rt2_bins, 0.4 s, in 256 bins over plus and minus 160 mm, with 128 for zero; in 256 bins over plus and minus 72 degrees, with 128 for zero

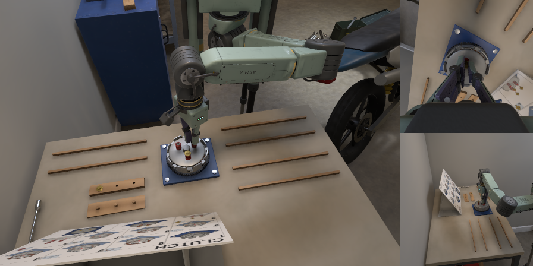R 615 -97 99, 0 0 -100, 78 62 0, 6. Base. Camera 1059 -29 661, -63 -7 -77, -7 100 -4

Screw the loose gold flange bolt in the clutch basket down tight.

0 128 127 128 128 128 77 255 128 128 128
